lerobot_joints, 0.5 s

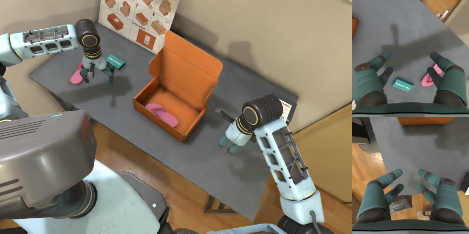R joints 89 59 -69 115 98 -108 63, 415 -230 961, 0 0 -100, 100 -9 0, 30, tips 19 -23 131, 19 23 131, -19 23 131, -19 -23 131. L joints 96 76 -95 113 93 -95 -20, 411 343 868, -7 3 -100, -54 84 6, 77, tips 19 47 131, 19 -47 131, -19 -47 131, -19 46 131. Torso joints 587. Base. Camera 107 -132 1564, 42 14 -90, 51 -85 11
{"right_j1.pos": 89.3, "right_j2.pos": 59.1, "right_j3.pos": -69.4, "right_j4.pos": 115.3, "right_j5.pos": 98.2, "right_j6.pos": -108.0, "right_j7.pos": 62.6, "right_grip.pos": 27, "right_thumb_x.pos": 18.6, "right_thumb_y.pos": -23.1, "right_thumb_z.pos": 131.2, "right_index_x.pos": 18.6, "right_index_y.pos": 23.2, "right_index_z.pos": 130.9, "right_middle_x.pos": -18.6, "right_middle_y.pos": 22.8, "right_middle_z.pos": 131.1, "right_ring_x.pos": -18.6, "right_ring_y.pos": -22.8, "right_ring_z.pos": 131.4, "left_j1.pos": 96.4, "left_j2.pos": 75.9, "left_j3.pos": -94.7, "left_j4.pos": 112.6, "left_j5.pos": 93.1, "left_j6.pos": -94.9, "left_j7.pos": -20.4, "left_grip.pos": 69, "left_thumb_x.pos": 18.6, "left_thumb_y.pos": 46.9, "left_thumb_z.pos": 130.9, "left_index_x.pos": 18.6, "left_index_y.pos": -46.7, "left_index_z.pos": 130.7, "left_middle_x.pos": -18.6, "left_middle_y.pos": -46.6, "left_middle_z.pos": 131.2, "left_ring_x.pos": -18.6, "left_ring_y.pos": 46.5, "left_ring_z.pos": 131.2, "t1.pos": 587.4, "forward.pos": 0.0, "left.pos": 0.0, "turn_left.pos": 0.0}

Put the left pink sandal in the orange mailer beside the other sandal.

{"right_j1.pos": 89.3, "right_j2.pos": 59.1, "right_j3.pos": -69.4, "right_j4.pos": 115.2, "right_j5.pos": 98.2, "right_j6.pos": -108.1, "right_j7.pos": 62.6, "right_grip.pos": 27, "right_thumb_x.pos": 18.6, "right_thumb_y.pos": -22.6, "right_thumb_z.pos": 131.2, "right_index_x.pos": 18.6, "right_index_y.pos": 23.3, "right_index_z.pos": 130.8, "right_middle_x.pos": -18.6, "right_middle_y.pos": 23.4, "right_middle_z.pos": 131.4, "right_ring_x.pos": -18.6, "right_ring_y.pos": -22.5, "right_ring_z.pos": 131.4, "left_j1.pos": 91.0, "left_j2.pos": 88.7, "left_j3.pos": -94.1, "left_j4.pos": 98.4, "left_j5.pos": 89.5, "left_j6.pos": -86.8, "left_j7.pos": -70.3, "left_grip.pos": 70, "left_thumb_x.pos": 18.6, "left_thumb_y.pos": 46.6, "left_thumb_z.pos": 130.7, "left_index_x.pos": 18.6, "left_index_y.pos": -47.1, "left_index_z.pos": 130.7, "left_middle_x.pos": -18.6, "left_middle_y.pos": -47.0, "left_middle_z.pos": 131.2, "left_ring_x.pos": -18.6, "left_ring_y.pos": 46.9, "left_ring_z.pos": 131.2, "t1.pos": 587.4, "forward.pos": 0.0, "left.pos": 0.1, "turn_left.pos": 0.0}
